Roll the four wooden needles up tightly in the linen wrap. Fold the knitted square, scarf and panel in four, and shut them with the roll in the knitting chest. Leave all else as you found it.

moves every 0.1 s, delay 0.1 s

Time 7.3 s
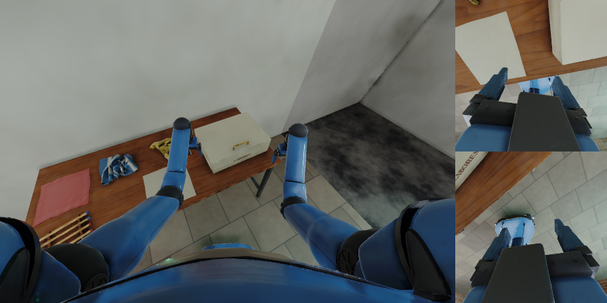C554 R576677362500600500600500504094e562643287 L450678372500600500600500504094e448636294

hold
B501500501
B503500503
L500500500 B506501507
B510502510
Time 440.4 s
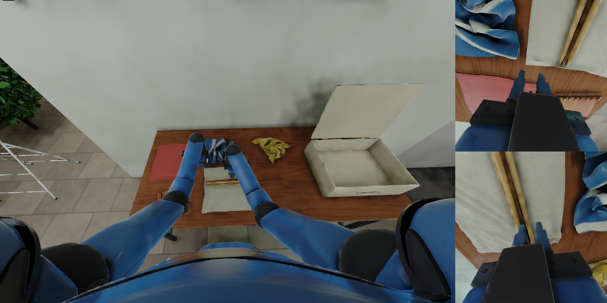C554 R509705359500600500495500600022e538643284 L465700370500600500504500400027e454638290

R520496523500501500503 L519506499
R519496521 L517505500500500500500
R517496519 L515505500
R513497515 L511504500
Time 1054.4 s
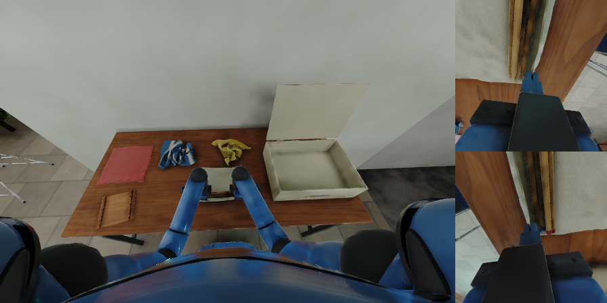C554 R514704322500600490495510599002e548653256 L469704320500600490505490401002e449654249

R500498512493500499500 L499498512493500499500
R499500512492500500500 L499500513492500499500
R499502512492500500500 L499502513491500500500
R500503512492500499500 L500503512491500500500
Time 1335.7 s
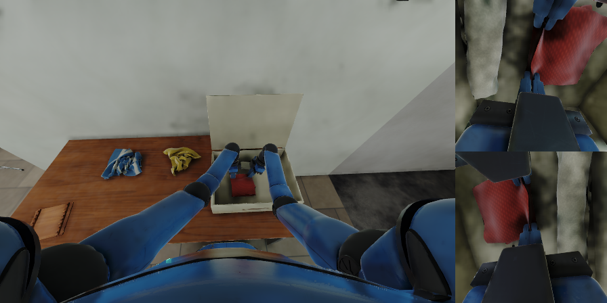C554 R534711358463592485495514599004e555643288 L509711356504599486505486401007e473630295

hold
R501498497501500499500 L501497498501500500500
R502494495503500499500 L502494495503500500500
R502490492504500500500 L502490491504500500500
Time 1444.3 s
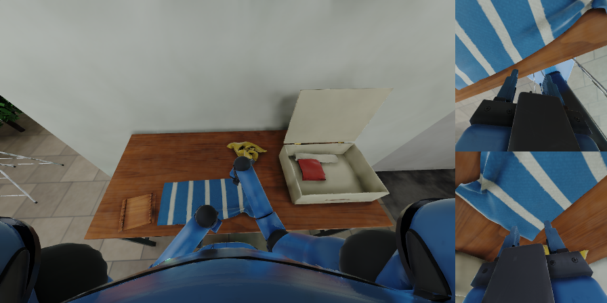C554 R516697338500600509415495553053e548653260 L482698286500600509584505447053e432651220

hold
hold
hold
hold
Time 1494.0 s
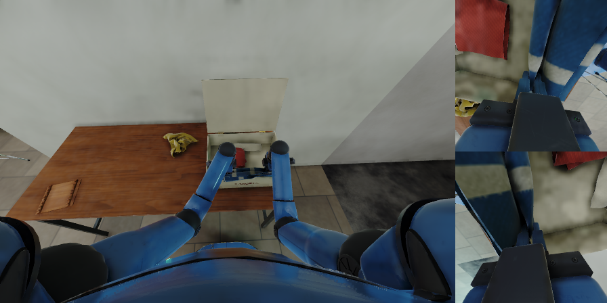C554 R556691355500600508495492600011e555650272 L500691352499600508505508400012e465644276

R500516504496500500500 L499516503496500499500
R500516503496500500500 L499516503497500500500
R500515504497500500500 L500516503497500500500
R500515505497500499500 L500516504497500500500
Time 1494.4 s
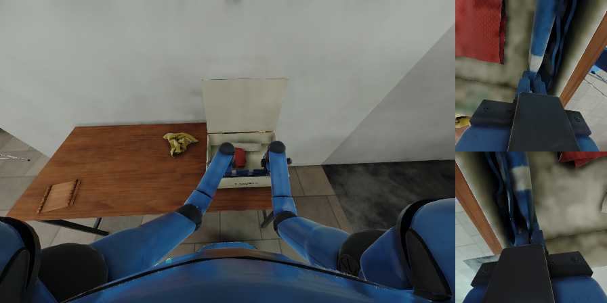C554 R556698357500600503495497600011e555649276 L500698354500600503505503400012e466642280

R500516505 L499516506
R499515507498500500500 L499514508499500500500
R499513509 L499513509499500500500
R500511511 L499512512
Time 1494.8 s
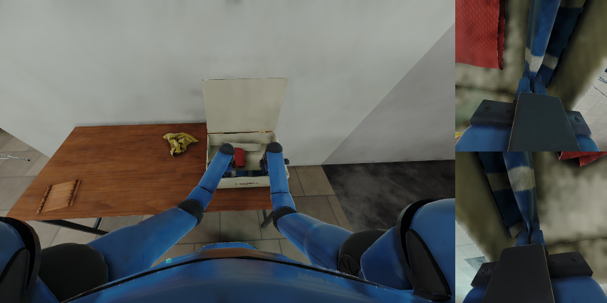C554 R556705360500600500495500600011e555647280 L499705357500600500505500400012e467639285

R500510513 L499511513
R500510514 L500509514
R499508514 L499508513
R499506512 L499506512
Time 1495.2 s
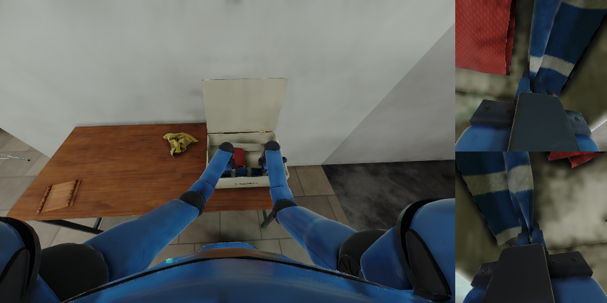C554 R556709366500600500495500600011e555644286 L499709363500600500505500400012e469635291

R500504509 L499504510
R500502507 L499502507
R500501504
L500500501
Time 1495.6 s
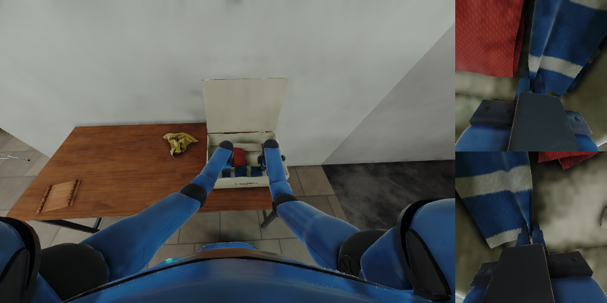C554 R555711370500600500495500600011e555642290 L499710367500600500505500400012e469631295

hold
hold
R501500500500500500510 L500501501500500500510
R500500501 L500501501500500500508
R500501501
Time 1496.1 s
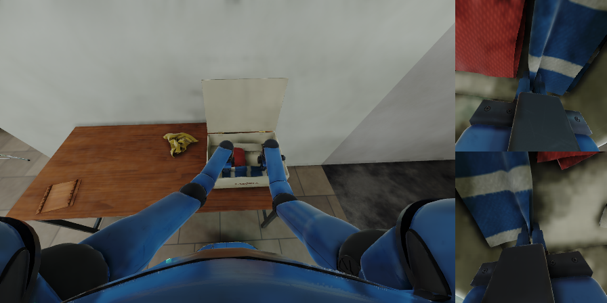C554 R556711370500600501495499600011e555642290 L499711367500600500505500400012e470631296

hold
R500500500499500500497
hold
hold
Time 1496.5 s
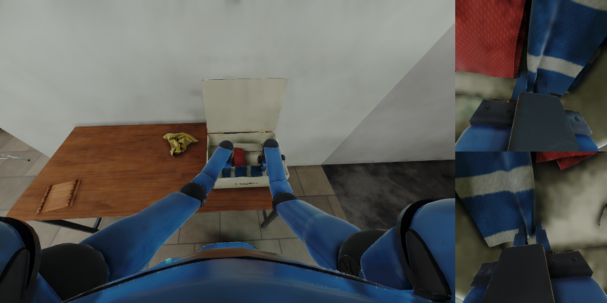C554 R555711370500600500495500600018e555641291 L499711367500600500505500400020e470631295

hold
R500499500500500500514 L500499501500500500512
R500498502 L500498503
R500497504500500500518 L500496504500500500516
R500496504 L499495503
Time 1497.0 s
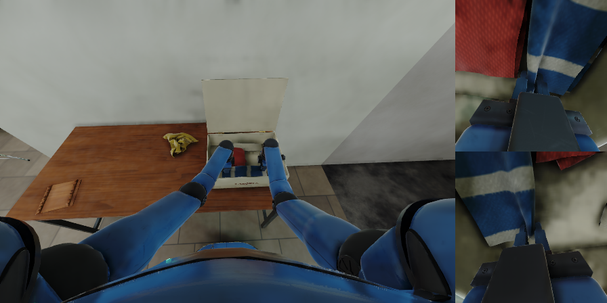C554 R555710370500600500495500600018e555641292 L499710368500600500505500400026e470630296

R500494505501500500500 L499494505
R500492508502500500500 L500493508501500500500
R499491512503500500500 L500492512503500500500
R499491514504500500500 L499491514504500500500
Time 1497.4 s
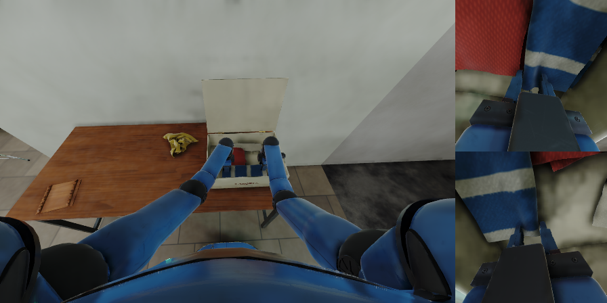C554 R555707373500600501495498600036e555640293 L499707371500600501505501400036e470628298

R499490515504500500500 L499490515505500500500
R499489515505500500500 L499489515505500501500
R500485511504500500500 L499485511504500501503
R500480505503500500500 L500479506503500500500
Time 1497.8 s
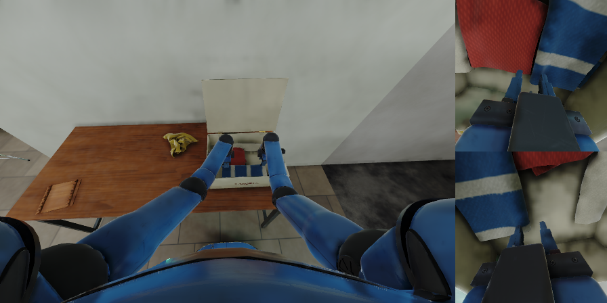C554 R555703380500600508495492600036e555638295 L498703377499600508505508400036e470627299

R500474499504500500506 L500474498504500500506
R500469489505500500500 L500469490505500500500
R501473487505500501500 L500474488505500500500
R501487493 L501487492
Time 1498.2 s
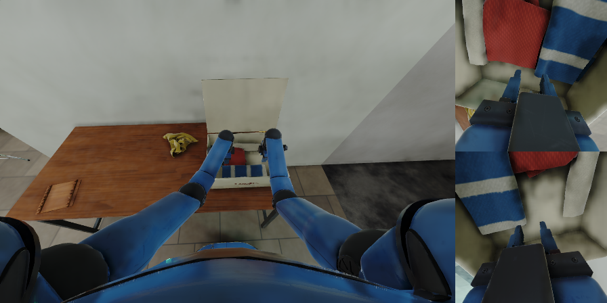C554 R555691378499599515495485599036e555642289 L498691375499599515505515401042e468634292

R500497499
hold
L500501502
hold
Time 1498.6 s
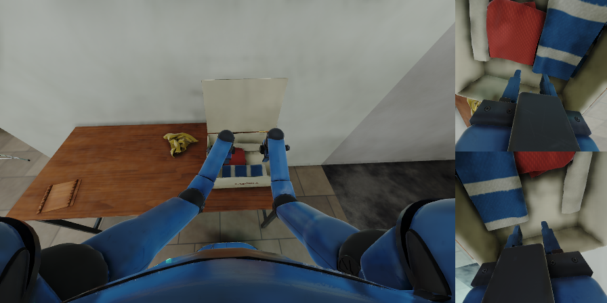C554 R555689377499599516495484599042e555642289 L498690374499599516505516401042e468635291

hold
hold
hold
hold
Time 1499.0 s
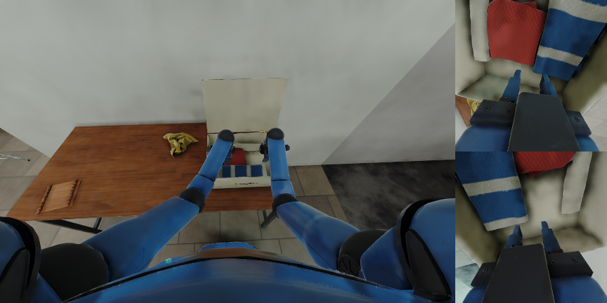C554 R555689377499599516495484599042e555642289 L498689375499599516505516401042e468634292

hold
hold
hold
R500496497501500500500 L498494496501500500500
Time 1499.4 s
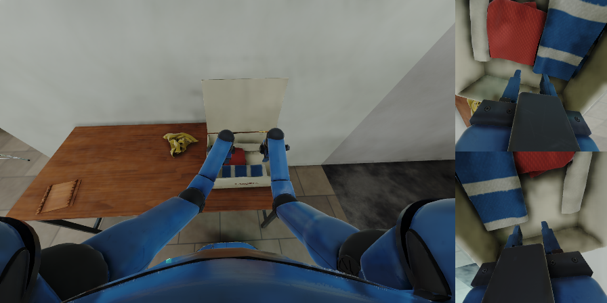C554 R555690377499599515495484599042e555642289 L498690374499599516505516401042e468634291

R500491495502500500500 L496487492503500501503
R499486492503500500500 L494479489505500501500
R498482490504500500503 L491474486506500500504
R498479489505500500500 L485473483506500500500
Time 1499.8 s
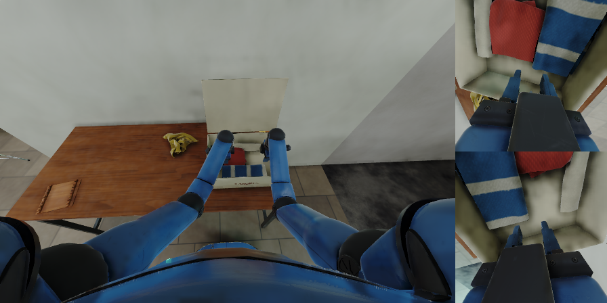C554 R555685375499598519495481598042e555645285 L496683371499598521505521402046e466640285

R498478486505500500504 L479475480506500500500
R497480484505500500500 L474482478505500501500
R495483482505500500500 L469489478503500501500
R495486479504500500500 L467492478502500500500
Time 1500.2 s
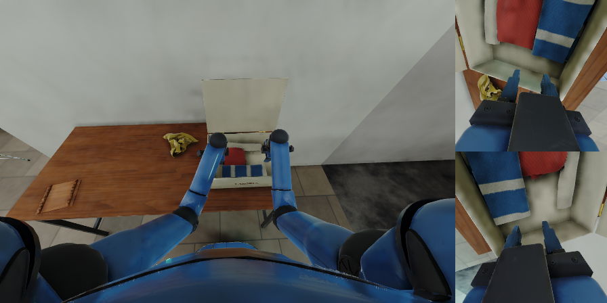C554 R554676369499596527495473596046e554648277 L487673362498596529505529405046e460646274

R495489477503500500500 L466493478502500500503
R494491476503500500500 L466494478502500501500
R494492476503500500503 L466494478502500501500
R494493476502500501500 L467494478503500500500
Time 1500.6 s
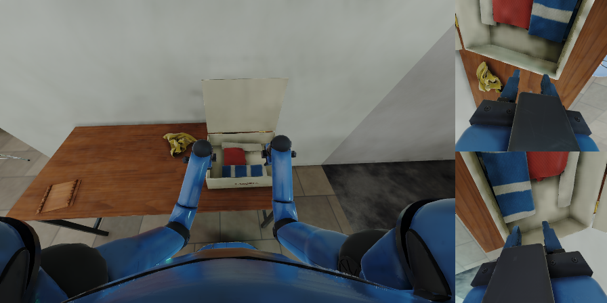C554 R551671358499595532495468594046e554652266 L472670352498595533505533406047e453651263

R494493476502500501500 L467495478
R494493477502500500500 L469495480502499501500
R495494480502500500500 L473495482502499501500
R496496485502500500500 L479496486
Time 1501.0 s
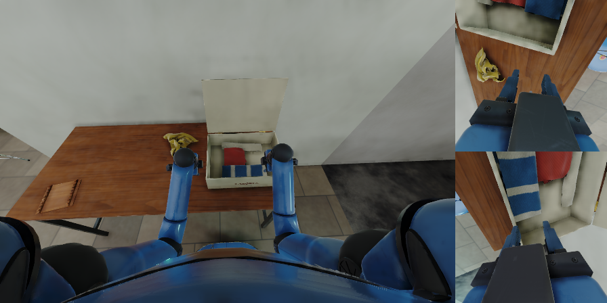C554 R549668349498593535495464593049e554653259 L460668344498593536505536407049e449653255

R498498489 L485497491501500500500
R499499495 L493499496
L498500499
hold
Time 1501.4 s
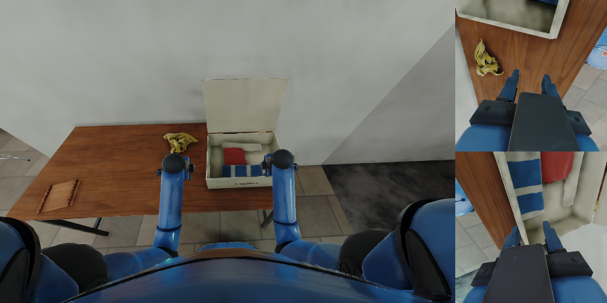C554 R548667344498593537495463593049e554654254 L453667340498593538505538407049e448654250

R500500500
hold
hold
R500500499
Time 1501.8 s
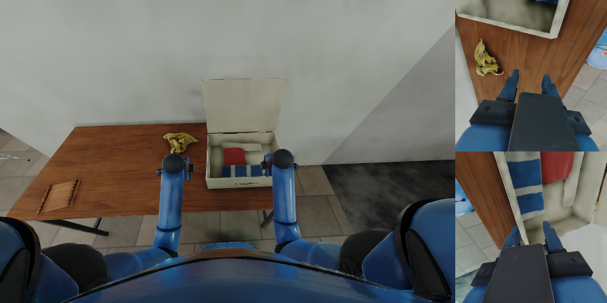C554 R548667344498593537495463593049e554654254 L453667340498593537505537407049e447654249

R500500499
hold
hold
B501502500
B503508500
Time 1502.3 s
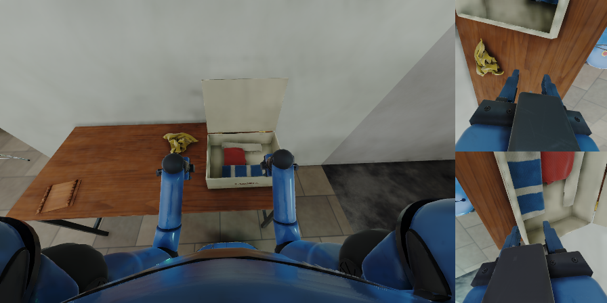C554 R548667344498593537495463593049e554654254 L453667340498593537505537407049e447654249

B507517500
B511526501
B515534501
B518541501
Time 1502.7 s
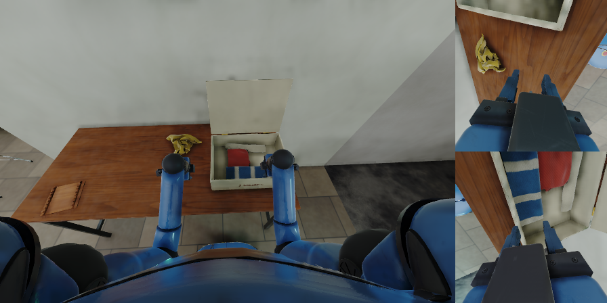C554 R547667344498593537496463593049e552654255 L452667340498593538505538407049e446654250

B521547501
B523552501
B524557501
B525560501
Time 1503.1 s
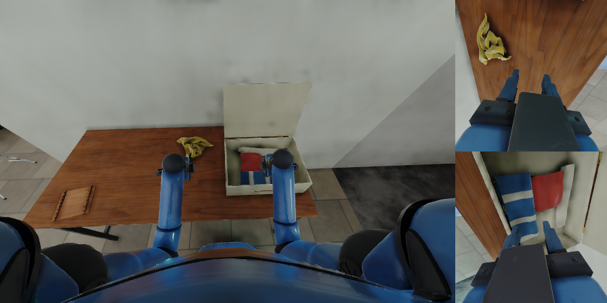C554 R548667344498593537496463593049e553654254 L452667340498593537505537407049e447654249

B527561501
B527562501
B526561502
B526560502
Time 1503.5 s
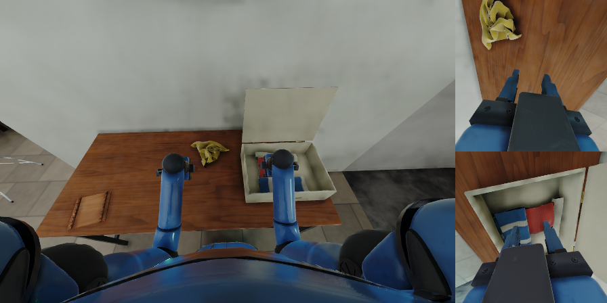C554 R548667344498593537495463593049e554654254 L453667339498593537505537407049e448654249

B525556501
B522551501
B519545501
B517540501
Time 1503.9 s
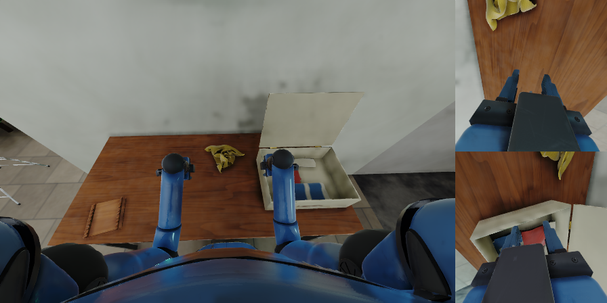C554 R548667344498593537495463593049e554654254 L453667339498593537505537407049e448654249

B514532500
B510523500
B507515500
hold
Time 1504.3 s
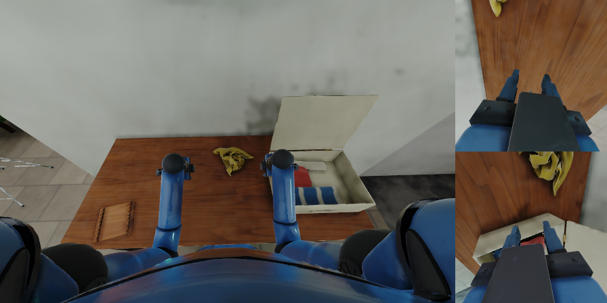C554 R548667344499593537495463593049e555654254 L453667339498593537505537407049e449654249

hold
hold
hold
hold
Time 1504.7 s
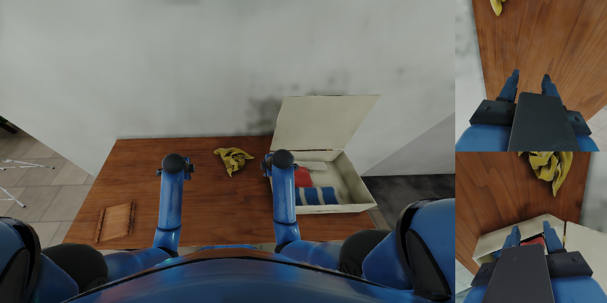C554 R548667344498593537496463593049e553654254 L452667340498593537505538407049e447654250

hold
hold
hold
hold
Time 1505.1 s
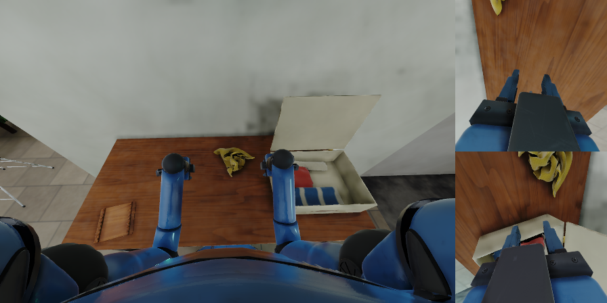C554 R548667344498593537495463593049e554654254 L453667339498593537505537407049e448654249

R498502500500503501500
R493504502500506502500 L501500501500501500500
R488506503500508503500 L501501502
R485507504500511505497 L500502503500502501500
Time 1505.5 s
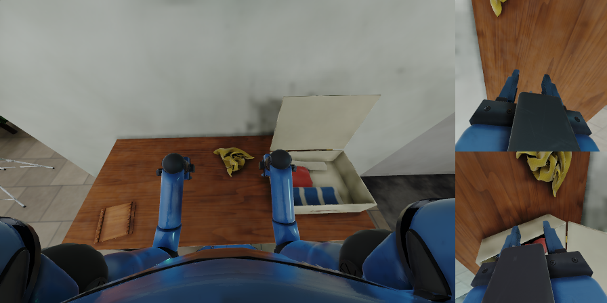C554 R545669345499593537504463593049e553654254 L453667340498593537504537407049e447654250

R483509504500513506500 L501502503499502501500
R482510504500514506500 L502502502499502501500
R481510505500515506497 L502502502500502501500
R481510505500515506496 L502502503500502501503
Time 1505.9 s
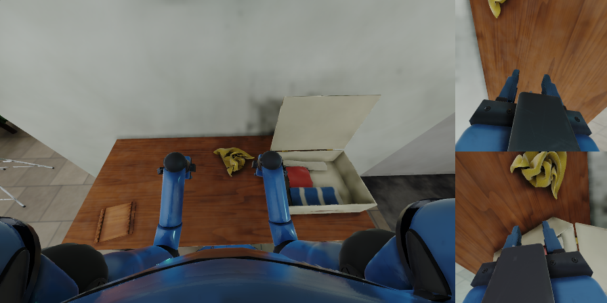C554 R537673347498593537527465590044e552654254 L453668341498593537501537407049e448654251

R481510505500515506500 L502502503499503501500
R481511504500515506500 L502502503
R481511505500515506500 L502502503500502500500
R481512505500515507497 L502502503500502501500
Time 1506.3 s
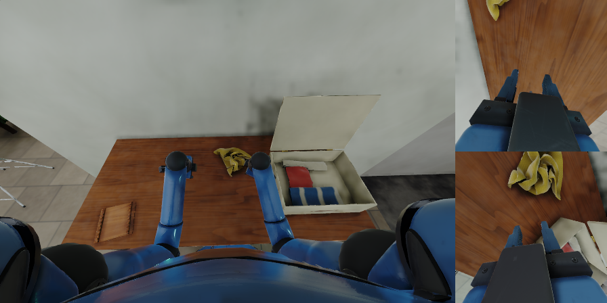C554 R529678349499593537550468581042e551654256 L455669343498593536497536407052e448653252

R482513505500515507500 L502501502499502501500
R482514505500515506500 L502501502499503500500
R482515506500515506500 L501502503500503500500
R483516506500515506497 L501502503500502501500
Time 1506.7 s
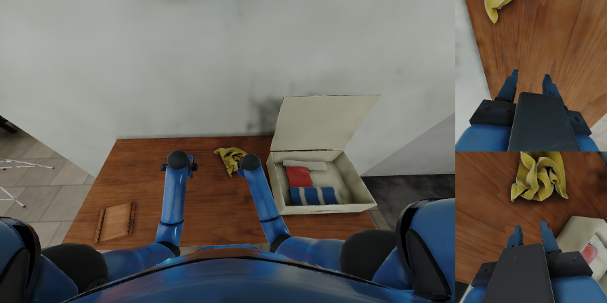C554 R521685352499593538570474566039e549653258 L455670344499594535493535407052e448653253

R483517506500514506500 L502502503500502501500
R483517507500514507500 L502502503500502501500
R483518507500515507500 L502502503499502501500
R484518506500515506497 L502501503499502501500
